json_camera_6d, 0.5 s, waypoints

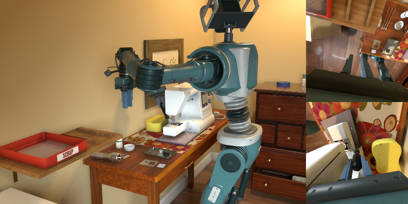R 62 25 1960, 34 92 19, -82 19 55, 25. L -108 11 1318, 1 98 22, 48 -20 85, 24. Base. Camera 1382, -2 -98 -21
{"right": {"position": [0.062, 0.025, 1.960], "rotation": [-0.465, 0.341, -0.817, -0.816, 0.194, 0.545], "gripper": 0.025}, "left": {"position": [-0.108, 0.011, 1.318], "rotation": [-0.877, -0.094, 0.472, 0.481, -0.196, 0.854], "gripper": 0.024}, "base": [0.000, 0.000, 0.000]}

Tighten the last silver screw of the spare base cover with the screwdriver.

{"right": {"position": [0.063, 0.024, 1.960], "rotation": [0.519, -0.018, -0.855, -0.784, 0.388, -0.484], "gripper": 0.000}, "left": {"position": [-0.107, 0.012, 1.318], "rotation": [-0.877, -0.094, 0.472, 0.481, -0.196, 0.854], "gripper": 0.025}, "base": [0.000, 0.000, 0.000]}
